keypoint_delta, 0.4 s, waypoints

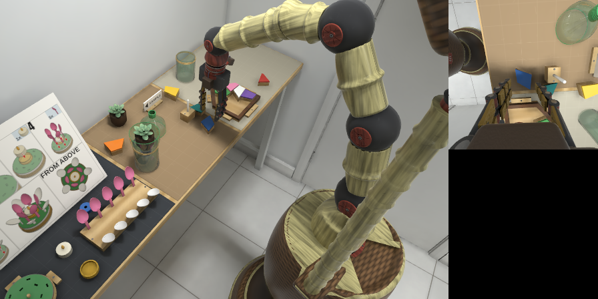R 43 864 925, 0 100 2, -83 -1 56, 57. Camera 950, 8 76 65, 99 -10 0

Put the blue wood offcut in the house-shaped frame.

R486516485502500502495501491
